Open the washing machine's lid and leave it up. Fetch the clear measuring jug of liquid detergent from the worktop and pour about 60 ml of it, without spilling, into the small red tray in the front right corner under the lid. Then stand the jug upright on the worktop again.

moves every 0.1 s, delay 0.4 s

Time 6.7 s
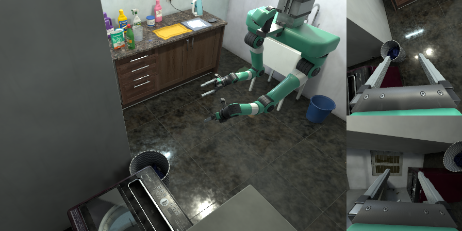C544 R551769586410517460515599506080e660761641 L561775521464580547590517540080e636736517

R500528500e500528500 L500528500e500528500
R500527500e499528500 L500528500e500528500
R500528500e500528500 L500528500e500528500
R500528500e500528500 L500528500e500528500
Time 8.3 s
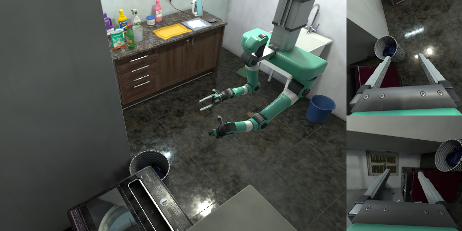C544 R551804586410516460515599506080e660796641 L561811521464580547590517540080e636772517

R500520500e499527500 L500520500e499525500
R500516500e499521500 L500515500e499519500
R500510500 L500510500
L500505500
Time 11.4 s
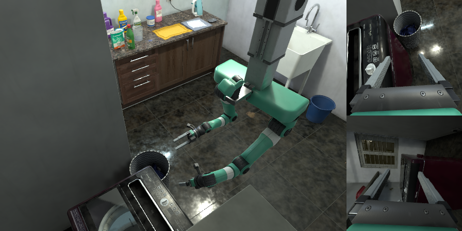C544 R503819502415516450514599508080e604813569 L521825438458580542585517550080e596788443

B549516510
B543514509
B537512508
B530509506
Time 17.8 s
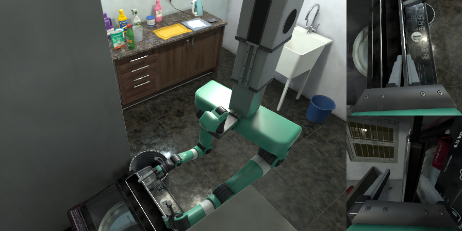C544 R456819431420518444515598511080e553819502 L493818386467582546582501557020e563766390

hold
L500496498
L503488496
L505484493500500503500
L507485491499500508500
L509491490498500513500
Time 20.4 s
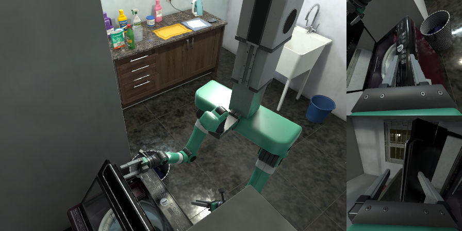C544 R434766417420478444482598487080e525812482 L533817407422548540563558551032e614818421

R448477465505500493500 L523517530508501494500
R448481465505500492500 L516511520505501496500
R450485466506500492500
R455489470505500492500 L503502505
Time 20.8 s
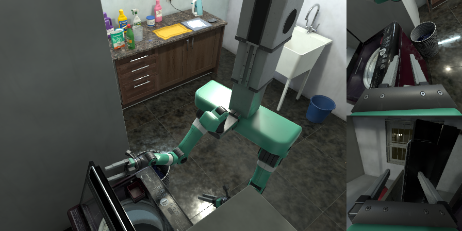C544 R419754406420478444482597487080e510800471 L544828422427549548568545558032e625819434

R463493475505500493500
R470496480504500494500
R475498484503500495500 L500500500
R486499491
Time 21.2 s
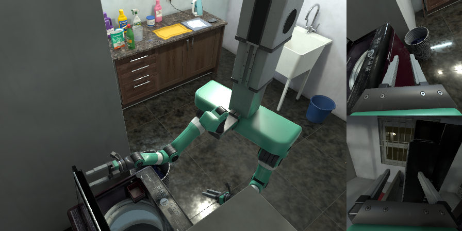C544 R405748396419486443488599492080e498782462 L550833429430549551571538560032e631818441

R501501501501500499500
R518503512499500501500
R532506521498500503500
R541508529497501504500
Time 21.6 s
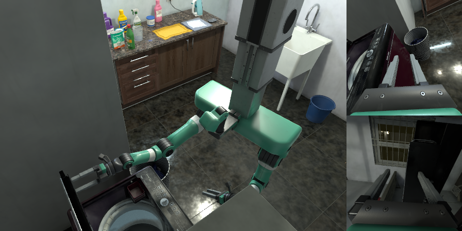C544 R392745387418495443496600497080e491762457 L550833430430549552571537560032e631818441

R543510539497502504500
R539514548497503504500
R525519558497505503500
R510524563497507501500
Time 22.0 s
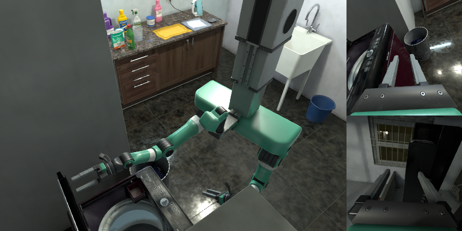C544 R395746389418495443496600497080e492768458 L550833430430549552571537560032e631818441

R495527565497509499500
R486529565498511497500
R482529566498512497500
R483529567498512497500
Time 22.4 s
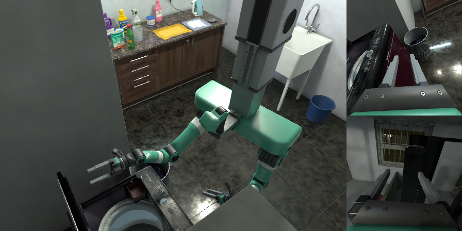C544 R407750403417490445492600494080e501788466 L550833430430550552571537560032e631818441

R485528568498512497500
R488528568498512497500
R491528569498512496500
R494529569498512496500
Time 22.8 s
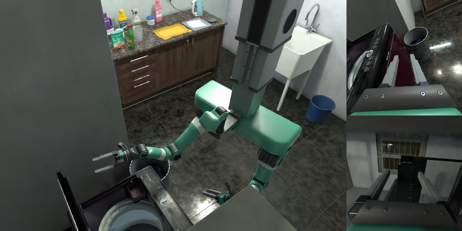C544 R404759423411491455494600493080e504797476 L550833430430549552571537560032e631818441

R497528569497512497500
R500528569497512497500
R503527569497512497500
R505526569497513497500
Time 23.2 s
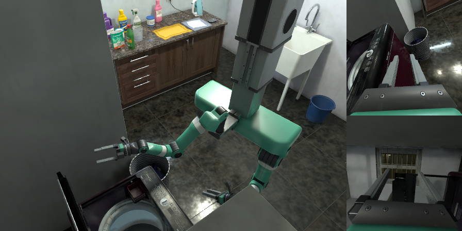C544 R399767445406493467496600491080e507803484 L550833430430549552571537560032e631818441

R509525569497513497500
R512526569497513497500
R515525569497513497500
R518526568497513497500
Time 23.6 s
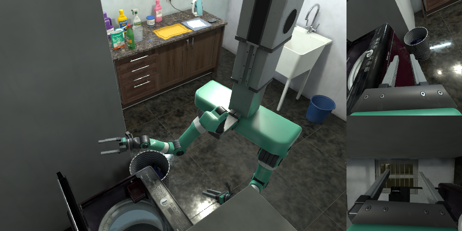C544 R398776467402496479498599488080e512807492 L550833430430549552571537560032e631818441

R521524567497514497500
R524525566496514497500
R528524565496514498500
R531523564496514498500
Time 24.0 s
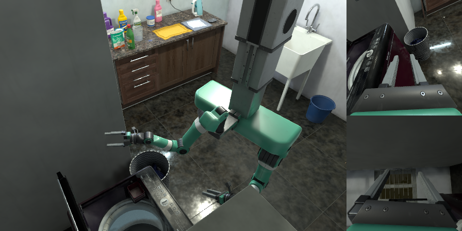C544 R401785489400499493500599485080e518811498 L550833430430549552571537560032e631818441

R534522563496514498500
R537522561496514498500
R540522560496515498500
R543521558496515498500
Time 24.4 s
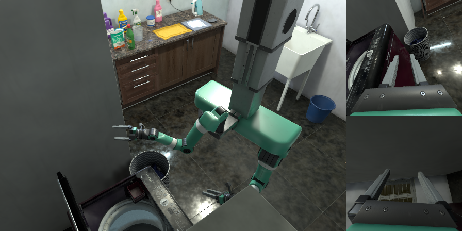C544 R408792510400502507500598481080e526815502 L550833430430549552571537560032e631818441

R546521556495516498500
R548520553495516499500
R551519550495516499500
R549517544496514499500
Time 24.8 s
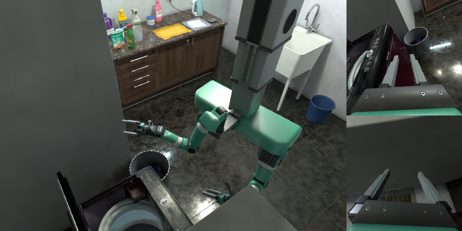C544 R418799528402504520500597478080e536817504 L550833430430549552571537560032e631818441

R535511530497510499500
R519506516
hold
hold
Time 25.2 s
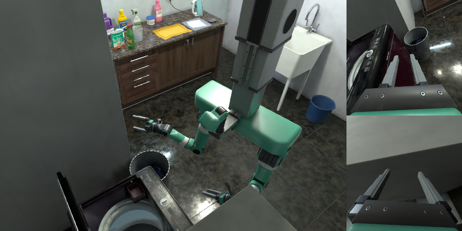C544 R434806548408508538497596472080e546819503 L550833430430549552571537560032e631818441

hold
R519505513498506500500
R537510525497510500500
R552514533495514500500
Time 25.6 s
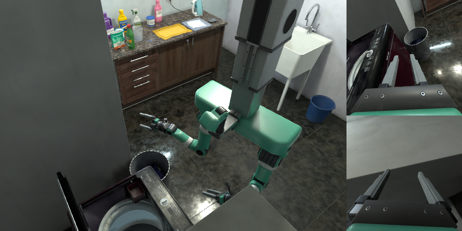C544 R443809555411510545495595470080e550819501 L550833430430549552571537560032e631818441

R555514533495514500500
R547511527496513500500
R536508520497510500500
R522505512
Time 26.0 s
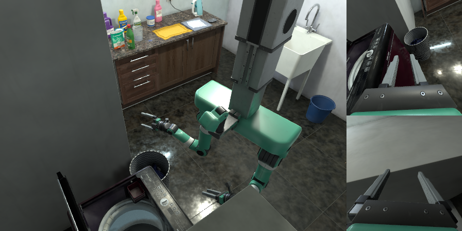C544 R445809557413510548494595469080e553819499 L550833430430549552571537560032e631818441

hold
hold
R501500501500501500500
hold
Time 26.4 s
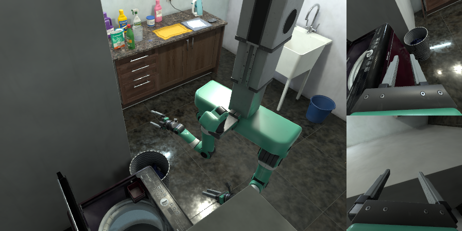C544 R462814568421513560490593465080e559818494 L550833430430549552571537560032e631818441

hold
hold
hold
B499498496
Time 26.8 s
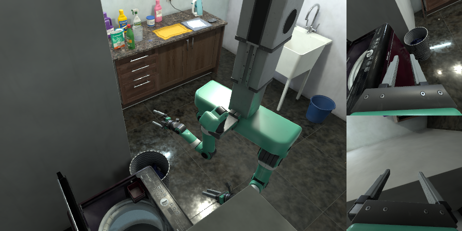C544 R465814569423514562489593465080e560818493 L550833430430549552571537560032e631818441

B499494486
B498488471
B497481456
B496475443
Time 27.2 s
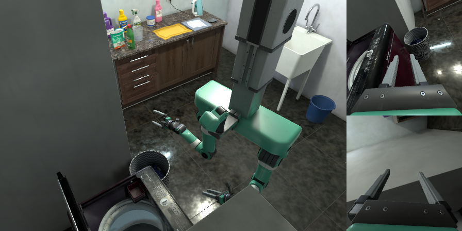C544 R465814569423514562488593465080e560818493 L550833430430549552571537560032e631818441

B496471434
B496469429
B496469427
B496470429
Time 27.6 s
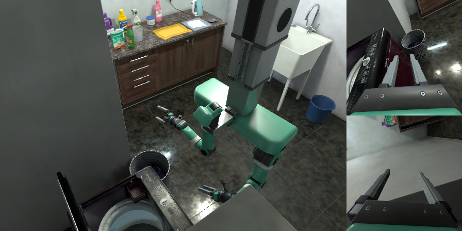C544 R471815582428514568486593466080e559818499 L545833437435550557575537554032e626818442

B497472434
B498475443
B498480455
B499487469
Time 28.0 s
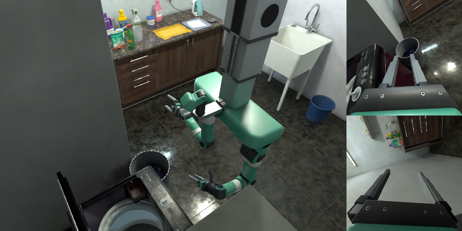C544 R489814614443514581479593470080e559818514 L532833456448549569585537538032e613818445

R501501499 B499494485
B500497496
B502496500
B504492499
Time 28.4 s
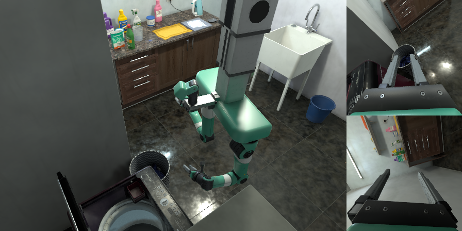C544 R510814639459514590474593474080e561818527 L524833476461549578590537522032e602818449

B505487498
B506481497
B508477496
B510473495
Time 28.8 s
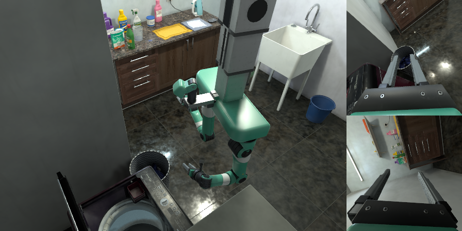C544 R512815641460514591474593474080e561818530 L524833478462550578591537520032e600818451

B511469495
B512465494
B514462493
B515458492
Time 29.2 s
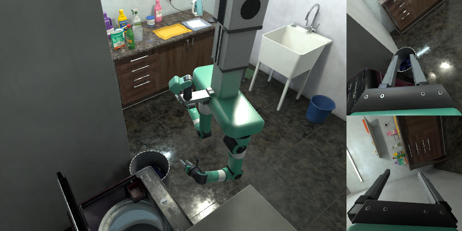C544 R508815648461514591473593475080e557818536 L518833486463549579591537519032e595818456

B516454492
B517451492
B519448491
B520445490
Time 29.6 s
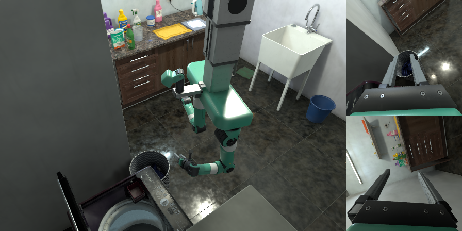C544 R501815662463514592473593475080e548818548 L508833499465549579591537518032e585818468

B521442490
B521440489
B522437489
B523435489
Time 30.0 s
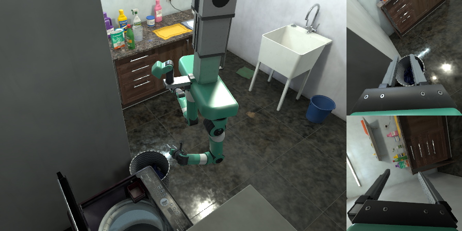C544 R493815679465514593472593476080e536818566 L496833516466549580592537516032e571818485

B524433488
B524431488
B524430488
B525429488
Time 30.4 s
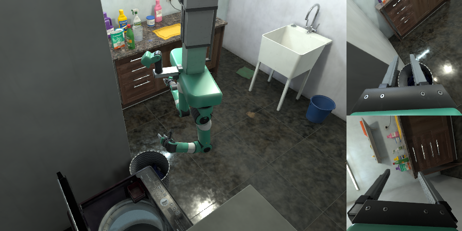C544 R481815706468514594472593477080e522818588 L478833543469550581592537512032e554818506

B525428487
B525427487
B526427487
B526427487
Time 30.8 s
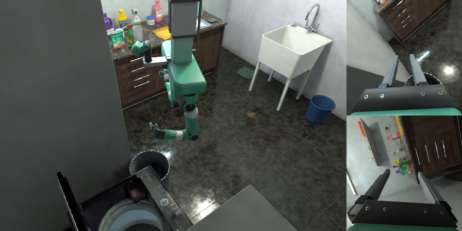C544 R470814734472514595471593478080e506818615 L461833571472549582592537509032e536818532

B526428487
B525428487
B525429488
B524430488
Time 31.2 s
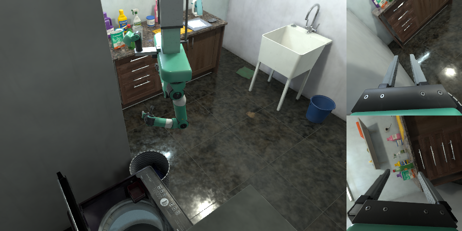C544 R459815764475514596470593479080e491818643 L444833602475549583593537505032e517818559

B524431488
B524432488
B523434489
B522437489
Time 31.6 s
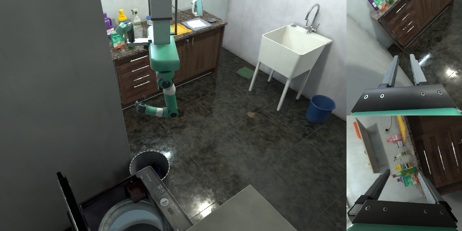C544 R450814794479514597469593480080e477818672 L429833632478549584593537502032e500818587

B522439489
B521441489
B520444490
B519447491
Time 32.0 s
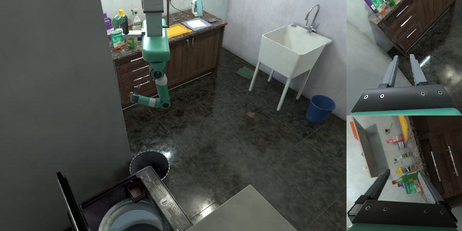C544 R442814822482514597468593481080e465818699 L415833661481549585593537499032e485818614

B518451492
B516454492
B515457492
B514460493
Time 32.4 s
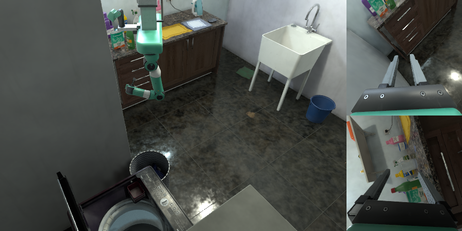C544 R436814847485514598468593482080e455818724 L404833687484549585593537496032e472818638

B513465494
B511469495
B510473495
B508476496
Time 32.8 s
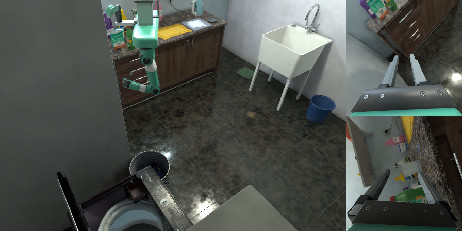C544 R432814866488514598468593483080e448818743 L397833707486549586593537494032e463818657

B507481496
B505485497
B504490498
B502494499
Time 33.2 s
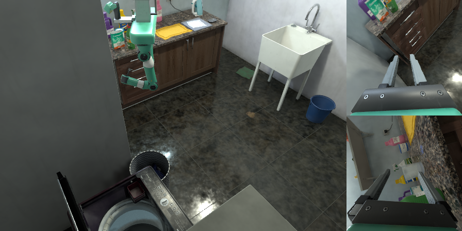C544 R429814879489514598467593484080e443818757 L391833720487549586593537492032e457818670

hold
hold
hold
hold
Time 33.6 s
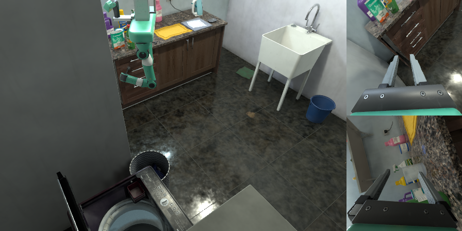C544 R428814885490514599467593484080e441818764 L389833726488549586593537492032e454818677

hold
R502497503501501501500
R504492506503502502500
R507483513507503504500
R508474519512505506500
